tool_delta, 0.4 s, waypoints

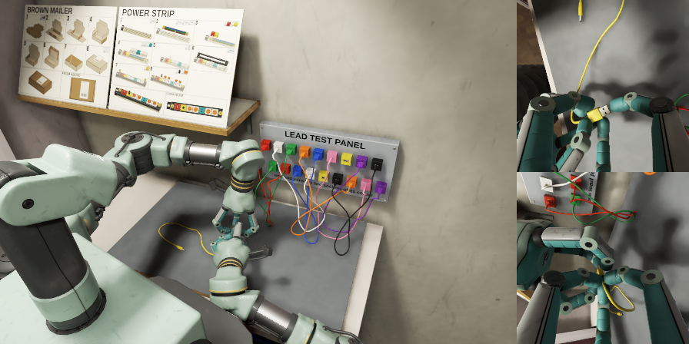R -104 680 706, -3 23 97, -34 92 -22, 6, tips 0 -10 131, 11 4 133, -10 7 133. L -105 689 725, -21 97 -9, 2 9 100, 26, tips 0 20 132, 19 -10 133, -19 -10 132. Base. Camera 799, -3 56 83, 100 6 0

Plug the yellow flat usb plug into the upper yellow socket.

R500500500500500500494t500506496i487494491m511493491 L505508491497492500502t500501501i500499500m500500500 B500500500
